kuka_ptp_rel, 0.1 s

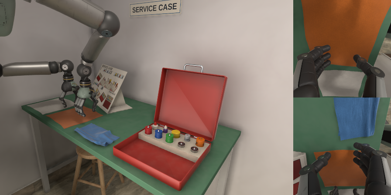R joints 69 20 -115 92 -59 -21 -18, 414 -84 75, 0 -1 -100, -100 1 0, 59, tips 0 -39 145, 23 38 146, 0 38 146, -23 38 147. L joints -3 -2 -13 97 -33 -95 44, 417 99 75, 0 0 -100, -100 3 0, 60, tips 0 39 145, 23 -38 146, 0 -38 147, -23 -38 146. Torso joints 924. Base. Camera -128 -943 481, 74 59 -31, 63 -78 2

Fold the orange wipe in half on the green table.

R: PTP_REL {A1 0.01, A2 0.14, A3 -0.02, A4 0.20, A5 0.05, A6 -0.10, A7 0.01}
R: GRIP(60.0)
L: PTP_REL {A1 -0.05, A2 0.04, A3 -0.15, A4 0.11, A5 0.03, A6 -0.04, A7 0.12}
L: GRIP(60.5)
SET_base({forward -1.3, left 18.1, turn_left -0.20})
